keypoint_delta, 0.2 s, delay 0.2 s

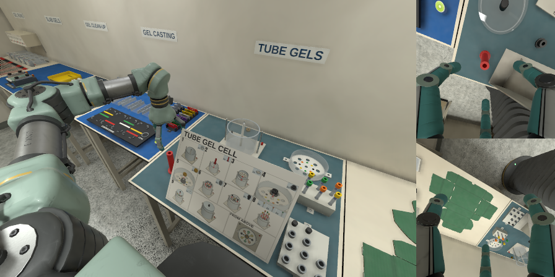R 541 203 -95, 0 100 0, -84 0 54, 142, tips 0 -82 147, 71 41 147, -71 41 147. L -163 439 525, 0 100 0, 94 0 34, 104, tips 0 63 147, 50 -29 147, -50 -29 147. Base. Head 33 40. Camera 1502, 0 65 76, 100 0 0

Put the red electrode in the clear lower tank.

R500500500 L500558500472501489529500510t500487500i484509500m516509500 B500500500
